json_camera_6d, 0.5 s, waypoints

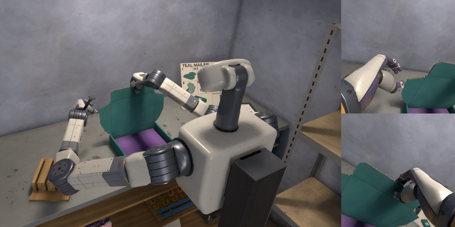R -181 -123 1613, -29 57 77, -45 -79 41, 10, tips 15 33 125, 24 60 126, 7 57 126, -10 40 66, -21 39 60. L -378 -24 1532, 38 14 91, 72 56 -39, 29, tips 14 -24 124, 23 -69 126, 6 -69 125, -10 -40 66, -22 -39 60. Base. Camera 1923, 8 -84 -54
{"right": {"position": [-0.181, -0.123, 1.613], "rotation": [-0.846, 0.226, -0.483, -0.448, -0.793, 0.414], "gripper": 0.010, "thumb": [0.015, 0.033, 0.125], "index": [0.024, 0.060, 0.126], "middle": [0.007, 0.057, 0.126], "ring": [-0.010, 0.040, 0.066], "little": [-0.021, 0.039, 0.060]}, "left": {"position": [-0.378, -0.024, 1.532], "rotation": [0.572, -0.812, -0.112, 0.725, 0.565, -0.394], "gripper": 0.029, "thumb": [0.014, -0.024, 0.124], "index": [0.023, -0.069, 0.126], "middle": [0.006, -0.069, 0.125], "ring": [-0.010, -0.040, 0.066], "little": [-0.022, -0.039, 0.060]}, "base": [0.000, 0.000, 0.000]}

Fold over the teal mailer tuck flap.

{"right": {"position": [-0.175, -0.113, 1.607], "rotation": [-0.846, 0.231, -0.480, -0.353, -0.918, 0.181], "gripper": 0.000, "thumb": [0.016, 0.052, 0.120], "index": [0.022, 0.050, 0.123], "middle": [0.006, 0.046, 0.123], "ring": [-0.010, 0.040, 0.065], "little": [-0.021, 0.040, 0.058]}, "left": {"position": [-0.378, -0.024, 1.532], "rotation": [0.572, -0.812, -0.112, 0.725, 0.565, -0.394], "gripper": 0.029, "thumb": [0.015, -0.024, 0.124], "index": [0.024, -0.068, 0.125], "middle": [0.006, -0.069, 0.125], "ring": [-0.010, -0.040, 0.067], "little": [-0.021, -0.039, 0.060]}, "base": [0.000, 0.000, 0.000]}
